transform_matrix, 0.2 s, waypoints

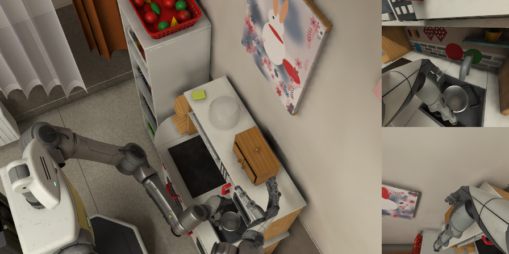R 649 -235 1211, 14 98 13, 93 -9 -35, 104, tips 9 -10 133, 25 112 135, 7 113 135, -11 113 131. L 624 -149 697, 32 -35 -88, -69 -72 4, 73, tips 9 10 133, 17 -111 135, 7 -47 81, -11 -43 72. Camera 283 -576 2450, 20 43 -88, 90 -43 -1
right matrix: 0.337 0.931 0.142 0.649 -0.170 -0.089 0.982 -0.235 0.926 -0.355 0.128 1.211; gripper: 0.104; thumb: 0.009 -0.010 0.133; index: 0.025 0.112 0.135; middle: 0.007 0.113 0.135; ring: -0.011 0.113 0.131
left matrix: 0.646 -0.695 0.316 0.624 -0.602 -0.718 -0.349 -0.149 0.470 0.035 -0.882 0.697; gripper: 0.073; thumb: 0.009 0.010 0.133; index: 0.017 -0.111 0.135; middle: 0.007 -0.047 0.081; ring: -0.011 -0.043 0.072

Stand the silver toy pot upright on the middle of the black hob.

right matrix: 0.336 0.931 0.142 0.649 -0.169 -0.089 0.982 -0.235 0.927 -0.354 0.128 1.211
left matrix: 0.646 -0.695 0.316 0.628 -0.602 -0.718 -0.349 -0.155 0.469 0.035 -0.882 0.680; index: 0.017 -0.113 0.135; middle: 0.006 -0.047 0.081
